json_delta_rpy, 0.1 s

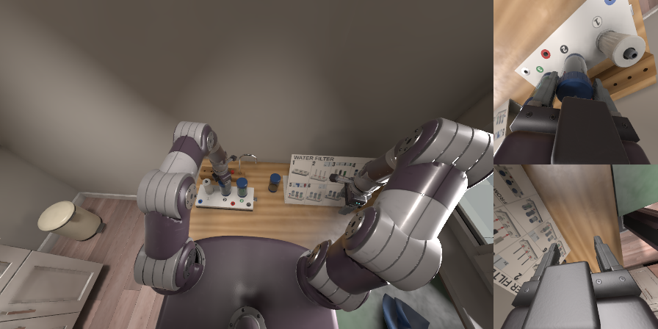R 329 -365 280, 0 0 -100, -98 22 0, 68. L 468 156 143, 1 0 -100, 73 68 1, 68. Base. Camera 16 4 938, 59 4 -81, 7 -100 0

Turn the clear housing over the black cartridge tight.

{"left": {"rotation": {"roll": 0.0, "pitch": 0.0, "yaw": 0.2}}}
